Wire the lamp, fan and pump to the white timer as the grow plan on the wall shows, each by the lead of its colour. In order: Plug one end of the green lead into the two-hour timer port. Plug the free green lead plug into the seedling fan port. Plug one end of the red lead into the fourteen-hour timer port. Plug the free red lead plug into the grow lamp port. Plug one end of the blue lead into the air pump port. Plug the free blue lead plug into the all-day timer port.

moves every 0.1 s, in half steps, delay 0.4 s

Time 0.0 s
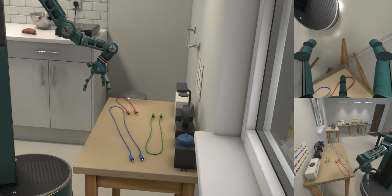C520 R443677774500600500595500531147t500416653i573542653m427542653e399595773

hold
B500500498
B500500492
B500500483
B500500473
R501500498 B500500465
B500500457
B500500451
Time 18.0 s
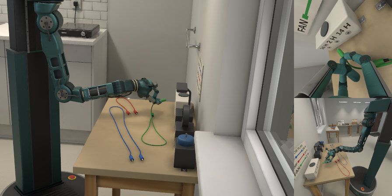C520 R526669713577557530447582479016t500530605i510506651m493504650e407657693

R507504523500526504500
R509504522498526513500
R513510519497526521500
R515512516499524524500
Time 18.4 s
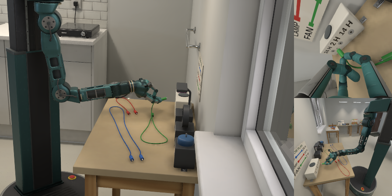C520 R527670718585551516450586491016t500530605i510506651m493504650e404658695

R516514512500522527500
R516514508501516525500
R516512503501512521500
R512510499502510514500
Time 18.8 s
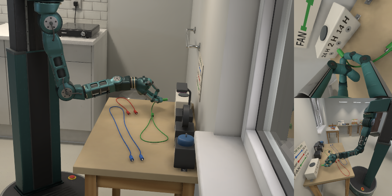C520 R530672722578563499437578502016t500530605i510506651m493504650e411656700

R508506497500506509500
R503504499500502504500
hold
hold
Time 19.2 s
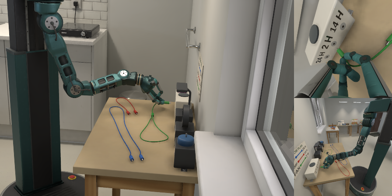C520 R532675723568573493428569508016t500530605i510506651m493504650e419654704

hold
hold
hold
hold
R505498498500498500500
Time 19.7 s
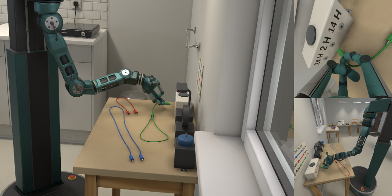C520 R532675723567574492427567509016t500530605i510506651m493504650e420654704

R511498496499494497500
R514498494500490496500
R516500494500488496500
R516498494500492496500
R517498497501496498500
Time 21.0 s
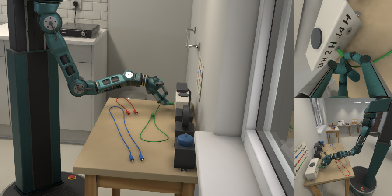C520 R538675722569572498428569503016t500530605i510506651m493504650e423653703

R516498499
R519496498
R520496496
R522496495t500500501
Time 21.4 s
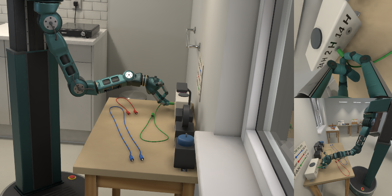C520 R538675722569572498428569503016t500530605i510506651m493504650e423653703

R520496496
R519494498t500499500
R518496500
R512498499
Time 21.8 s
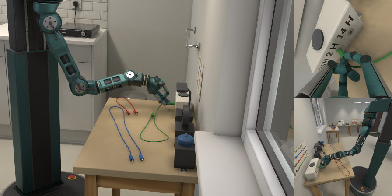C520 R540675721569572498428569503016t500530606i510506650m493504650e425652703

R504498500t500500501
R499500502
R496502500
R496502500
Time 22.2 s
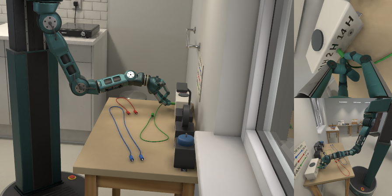C520 R540675721569572498428569503016t500529605i510506650m493504650e425652703

hold
hold
hold
Rt500500499i505503499m496503500
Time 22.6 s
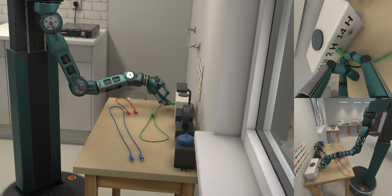C520 R539675721570572498428570503016t500529607i510506651m493504650e424652703

Ri511506498m489506499
R497500501
Ri512507499m489506499
Rt500501501i503502502m493504502
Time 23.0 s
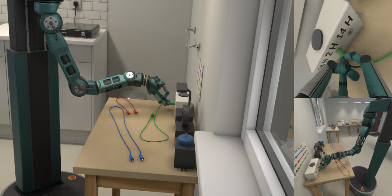C520 R539675721570572498428570503017t500529606i512507650m492504649e424652703

Ri498499503m498501503
Ri495497504m501499504
hold
hold
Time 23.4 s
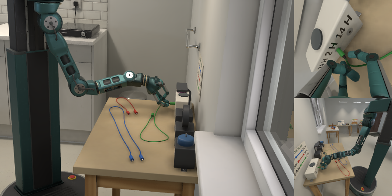C520 R539675721570572498428570503034t500529606i523513649m481511648e424652703

Ri498499500
hold
hold
R498496499499498497500
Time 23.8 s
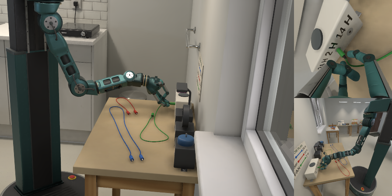C520 R539675721570572498428570503031t500530607i518510653m482510652e424652703

R496492500499496493500
R494486499500494487500
R492480498501492480500
R489476495501488476500
R486474491501484474500
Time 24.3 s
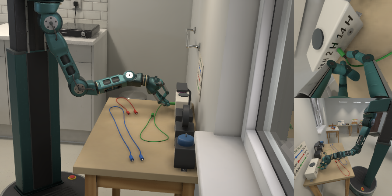C520 R539674722571570498430571501030t500530607i517510653m483510652e422653703

R485480486501480476500
R484484483501478479500
R487486485502482486500
R490492489501488494500
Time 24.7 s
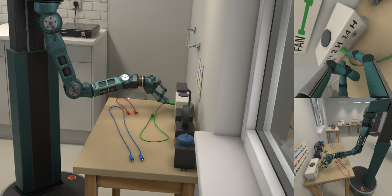C520 R536668721583556507444583496030t500530607i517510653m483510652e416655700

R492498489501490498500
R493496488500488500500
R491494482498484504500
R488498479498480508500
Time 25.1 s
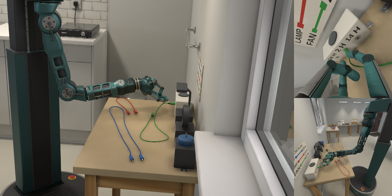C520 R534666718586548517453588491030t500530607i517510653m483510652e411657696

R486500478497478512500
R488500479495478515500
R489498477491480522500
R489500477490480526500
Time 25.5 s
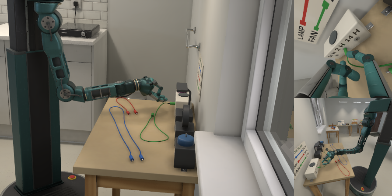C520 R532665715582550526452586484030t500530607i517510653m483510652e410657694

R490500480486482529500
R489502477488480525500
R483502467493474514500
R477504460497466505500
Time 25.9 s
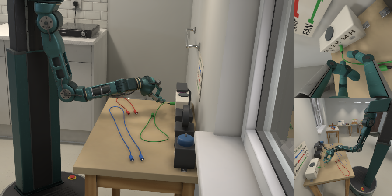C520 R529666710567565535442576469030t500530607i517510653m483510652e415656691

R476504457499462502500
R478502458499462502500
R479504461499464502500
R479504461499464502500
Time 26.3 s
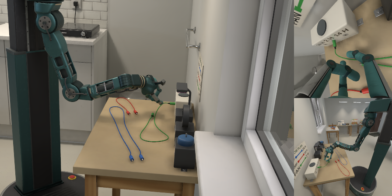C520 R525667704554573542442568456030t500530607i517510653m483510652e421654687

R479506461500462500500
R480510464500462500500
R484516468497464501500
R489520472497468501500
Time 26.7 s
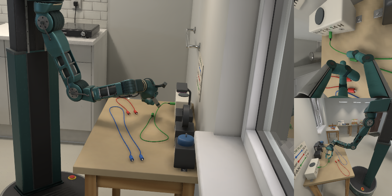C520 R520668695540574554456568441030t500530607i517510653m483510652e429649679

R495522482499476502500
R500520491499482502500
R502516496499488502500
R502510501
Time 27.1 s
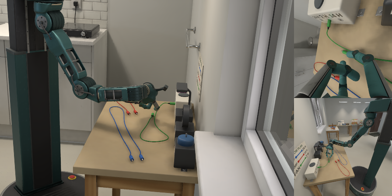C520 R516671688525574563473567431030t500530607i517510653m483510652e438642670

hold
R500500500498500499500
hold
hold
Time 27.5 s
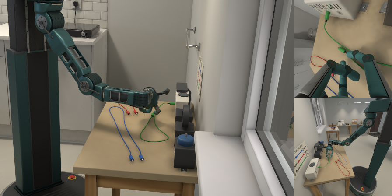C520 R516674687519574565479567429030t500530607i517510653m483510652e443638668

Ri495497500m505497500
Ri493496500m507496500
hold
hold
hold
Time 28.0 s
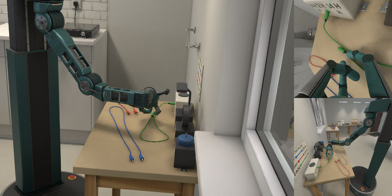C520 R516674687519574564479567429030t500530607i517510653m483510652e443638668

hold
hold
hold
hold
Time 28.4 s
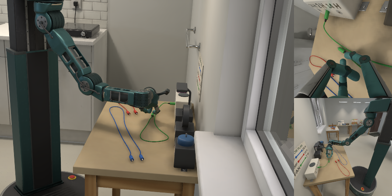C520 R516674687519574564479567429019t500530607i510506653m489506652e443638668

hold
Rt500499499
hold
R499500502
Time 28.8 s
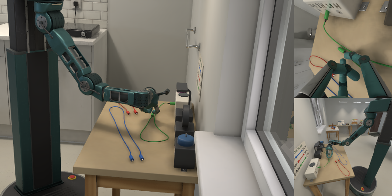C520 R516674687519574564479567429019t500529606i510506653m489506652e443638668

R502504510t500500501
R504506520
R506512534
R505516545
R505522540
R504524529497500501500
R502522514t500500499
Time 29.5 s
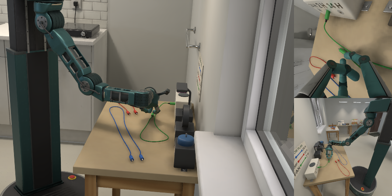C520 R517676693519574564479567429019t500529607i510506653m489506652e443639670

R500518504500500500500
R500512500
hold
Rm502499499
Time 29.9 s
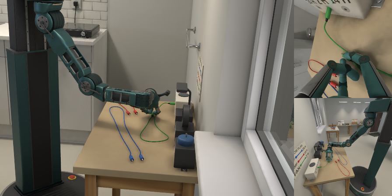C520 R517680698518575563479566428019t500529607i511506653m489506653e442640673

Rm503498499
R497506501i501500500m504498499
R493506501m505497499
R489506504
R481508507
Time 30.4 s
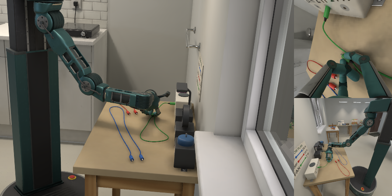C520 R518681698519575564479566428019t500529606i510506652m489507653e443640673

R475508510
R475508510
R482508509
R488508506
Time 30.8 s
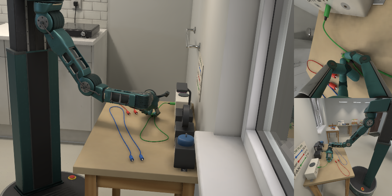C520 R516681698519575563479566428019t500529606i512507653m491505653e441642674

hold
Ri496498499m497502499
Ri495497500m496502499
Ri501501500m490506499
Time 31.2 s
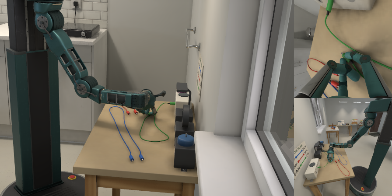C520 R513681700520575563479566428019t500529606i512507653m491505653e437644675

Ri506504501m488507500
R497506501i512507500m486508501
Ri512507500m495503502
Rt500500499i507504500m500500503
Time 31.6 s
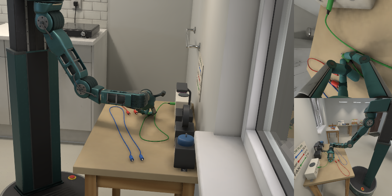C520 R513681700519575563479566428020t500529606i510506652m487507652e437644675

Ri503502501m508495502
R500502500i498499502m511494501
Rt500500501i493496502m511494500
Ri489494501m504498500
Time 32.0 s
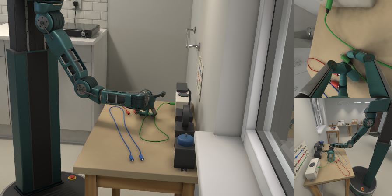C520 R512682700519575564479566428033t500529606i520512652m481511652e437644675

Ri489494500m497502499
Ri490494499m491505499
Ri492496497m489506499
Ri498499496m489506498
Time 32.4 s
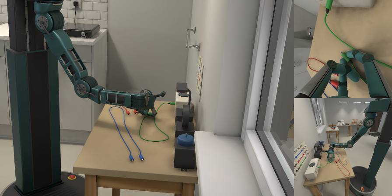C520 R512682700519575563479566428023t500529606i516509654m489506654e437644675

Ri510506499m492505498
Ri511506499m496502500
Rm501499503
R500496500i502501500m511494501
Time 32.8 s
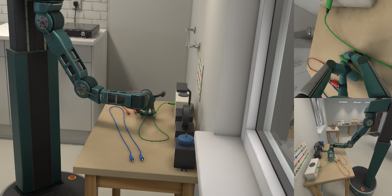C520 R512682700519575564479566428024t500529606i508505653m481511652e437644675

R501488498i499499501m511494501
R498480490m511494501
R493472477m501499501
R490474466m496502500
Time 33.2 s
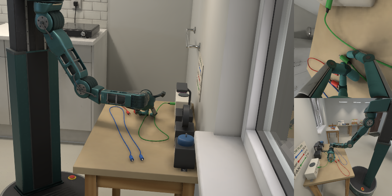C520 R512681700518575564479566428031t500529606i518511652m481511653e437644675

R489480459503500499500m494503500
R491486464m495503500
R493490477m497502500
R497494488
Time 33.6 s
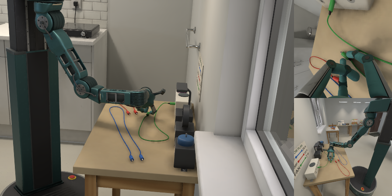C520 R511676695519575564479566428025t500529606i517510653m487507653e437644674

hold
Ri501500500
hold
hold
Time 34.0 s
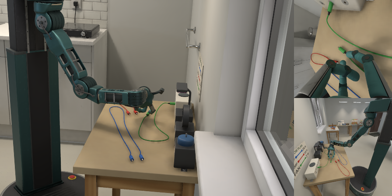C520 R510674690519574564479567429028t500529606i517510653m483510653e437643671

R501506507500498500500
R502512514500494500500
R505520522500488500500
R506528525500486500500
R506530520500490500500
R504528515500494500500
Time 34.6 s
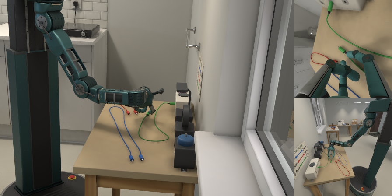C520 R510676692517574565481567428029t500529606i517510653m483510653e437643671

R503522508
R500516504
R498514504
Ri503502501m497502501
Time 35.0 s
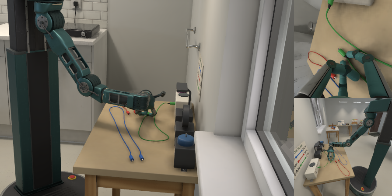C520 R511681696512574566486567427029t500529606i517510653m483510653e442640672

Ri505503502m495503502
Ri506504503m493504503
R499512502i493496502m506497502
Ri482490491m518490491
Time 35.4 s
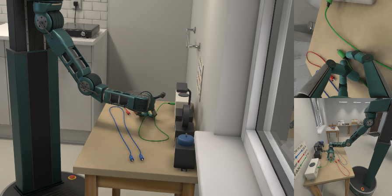C520 R511682696513574566487567427026t500529606i515509651m485509651e442640672

hold
Ri491495494m510495494
Ri493497496m508497496
Ri493497497m507497497
Ri493497497m507497497
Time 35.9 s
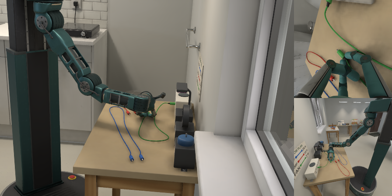C520 R511683696512574566487567427016t500529606i509505651m491505650e442640672

hold
hold
hold
R499500502
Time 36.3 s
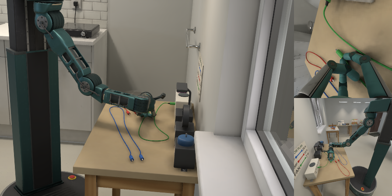C520 R511683696512574566487567427016t500529606i509505650m491505650e442640672

R499492502500504500500
R499480502500508500500
R499466497500512500500i491495495m510494495
R499452488500520500500i489493494m511493494
R501446476500528500500i487493493m513493493
